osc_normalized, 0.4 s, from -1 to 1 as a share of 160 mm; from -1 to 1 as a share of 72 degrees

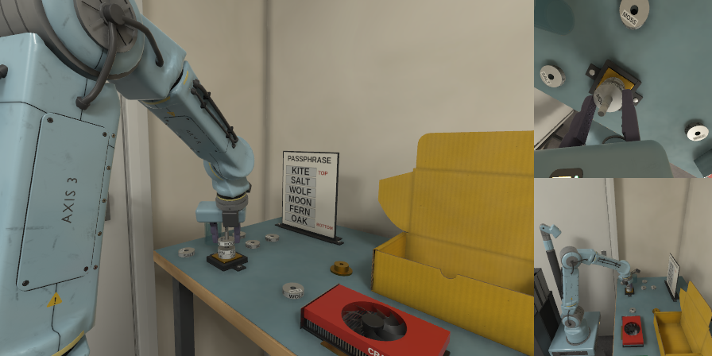R 436 185 912, 24 23 -94, 71 -71 1, 38. Base. Camera 74 -295 1125, 69 71 -12, 72 -69 1

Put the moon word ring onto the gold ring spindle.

[0.002, -0.001, -0.057, 0.005, 0.004, 0.000, -0.40, 0.000, 0.000, 0.000]
